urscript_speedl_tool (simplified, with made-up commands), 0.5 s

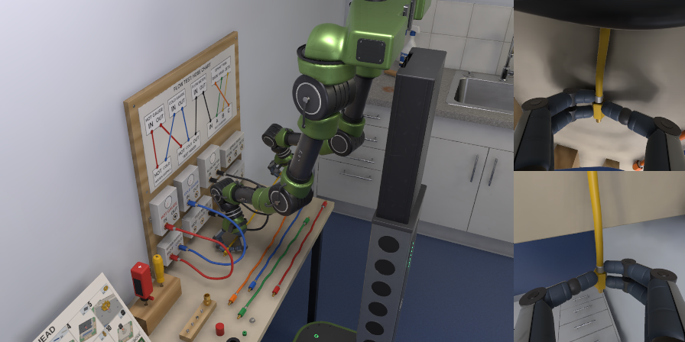R 94 1225 1865, -13 93 34, -89 -26 38, 7, tips 0 -10 126, 12 13 131, -12 14 132. L -116 1252 1411, -26 95 -17, 90 17 -40, 7, tips 0 11 124, 12 -12 130, -12 -13 130. Base. Camera 2106, 0 54 84, 100 1 0

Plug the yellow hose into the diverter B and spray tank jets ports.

right: speedl(in_tool([0.022, 0.017, -0.091, -0.02, 0.06, -0.10]), a=5)
right: rq_move(255)
right: set_thumb([0.000, 0.000, 0.000])
right: set_index([0.000, 0.000, 0.000])
right: set_middle([0.000, 0.000, 0.000])
left: speedl(in_tool([-0.049, -0.026, -0.120, 0.26, 0.12, -0.06]), a=5)
left: rq_move(255)
left: set_thumb([0.000, 0.004, 0.006])
left: set_index([0.000, -0.001, 0.002])
left: set_middle([0.000, -0.002, 0.003])
set_base([0.000, 0.000, 0.000])
